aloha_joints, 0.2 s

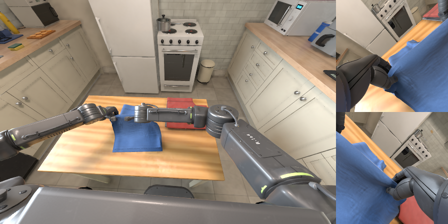R joints 67 -4 -94 82 30 -81 88, 492 148 105, 2 1 -100, 100 7 2, 2, tips 15 36 103, 18 51 105, 3 49 105, -11 46 103, -24 46 92. L joints 40 75 -64 116 35 -51 60, 479 333 104, 1 0 -100, -100 -6 -1, 3, tips 14 -35 102, 18 -51 106, 4 -49 105, -11 -45 103, -23 -45 92. Torso joints 739. Base. Head 4 52. Camera 129 8 642, 61 4 -79, 7 -100 0
[0.699, 1.307, -1.120, 2.022, 0.616, -0.890, 1.055, 0.03, 0.014, -0.035, 0.102, 0.018, -0.051, 0.106, 0.004, -0.049, 0.105, -0.011, -0.045, 0.103, -0.023, -0.045, 0.092, 1.177, -0.063, -1.645, 1.428, 0.517, -1.416, 1.543, 0.02, 0.015, 0.036, 0.103, 0.018, 0.051, 0.105, 0.003, 0.049, 0.105, -0.011, 0.046, 0.103, -0.024, 0.046, 0.092, 0.739, 0.000, 0.000, 0.000, 0.068, 0.907]

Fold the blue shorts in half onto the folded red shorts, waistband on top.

[0.700, 1.309, -1.119, 2.024, 0.619, -0.893, 1.054, 0.00, 0.020, -0.071, 0.077, 0.017, -0.025, 0.093, 0.004, -0.037, 0.099, -0.010, -0.044, 0.102, -0.023, -0.046, 0.092, 1.183, -0.064, -1.650, 1.428, 0.525, -1.414, 1.546, 0.00, 0.019, 0.071, 0.077, 0.016, 0.027, 0.093, 0.004, 0.037, 0.099, -0.010, 0.045, 0.102, -0.023, 0.046, 0.092, 0.739, 0.000, 0.000, 0.000, 0.066, 0.907]
